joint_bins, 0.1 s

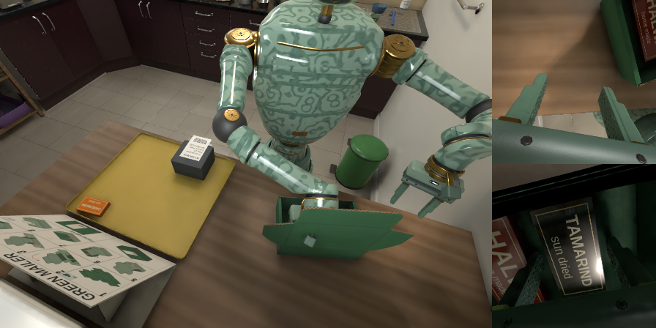R joints 90 6 -100 68 112 -92 90, 539 -11 18, -1 -1 -100, 1 -100 1, 71. L joints 80 53 -63 110 115 -113 57, 512 244 160, 18 -11 -98, -55 -84 -1, 60. Torso joints 279. Base. Camera 850 -179 702, -64 -3 -77, -7 100 2

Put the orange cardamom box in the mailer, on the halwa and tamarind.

130 129 128 130 130 127 129 165 128 128 128 128 128 128 128 139 128 128 128 128
